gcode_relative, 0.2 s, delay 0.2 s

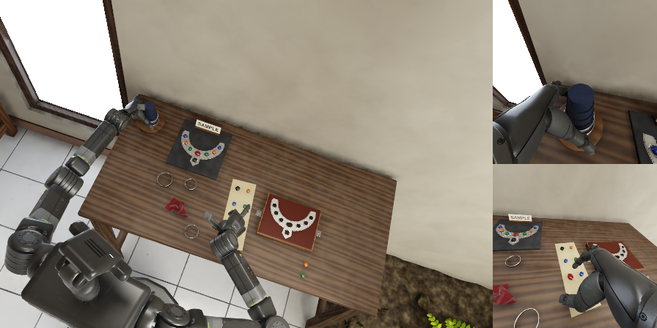R 448 -203 942, 15 38 -91, 92 -38 0, 95, tips 20 9 124, 21 84 125, 4 153 102, -10 37 59, -21 38 54. L 737 290 871, 34 -46 -82, -77 -64 4, 96, tips 20 11 123, 21 -96 125, 4 -153 102, -10 -38 59, -21 -37 55. Base. Camera -96 -307 2462, 46 8 -88, 42 -90 14

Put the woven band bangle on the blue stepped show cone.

T1 G91 G1 X0.0 Y0.0 Z0.0 A0.0 B0.0 C0.0 S94.6
T2 G91 G1 X-2.5 Y3.1 Z14.6
